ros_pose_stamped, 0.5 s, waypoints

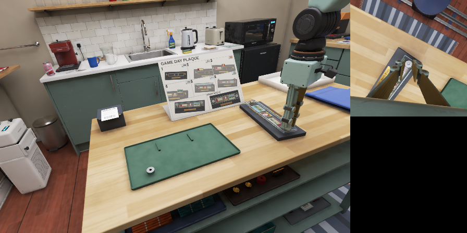R 742 35 66, 0 0 -100, -30 95 0, 25. Camera 331 615 464, 83 -26 -50, -34 -94 -9
pose: {position: {x: 0.7425, y: 0.0351, z: 0.0656}, orientation: {x: 0.152, y: -0.988, z: -0.001, w: 0.001}}
gripper: {position: 0.0247}

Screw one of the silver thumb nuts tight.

pose: {position: {x: 0.7425, y: 0.0351, z: 0.0656}, orientation: {x: 0.156, y: -0.988, z: -0.001, w: 0.001}}
gripper: {position: 0.0370}
